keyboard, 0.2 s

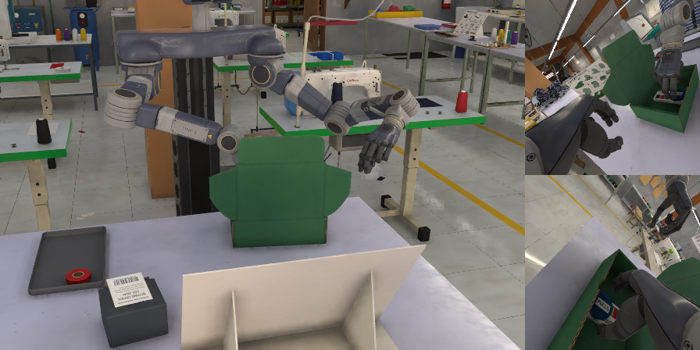R 28 674 1466, 2 99 -14, 100 0 10, 68, tips 15 5 124, 24 88 126, 7 88 126, -10 39 65, -21 39 59. L 293 558 1482, -29 93 -23, 46 34 82, 25, tips 15 -26 125, 24 -67 125, 7 -67 125, -10 -40 66, -22 -39 60. Base. Camera 732, 0 36 93, 100 0 0

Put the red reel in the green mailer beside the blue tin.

R> a6 r43 s2 ring 0 1 -1 L> x1
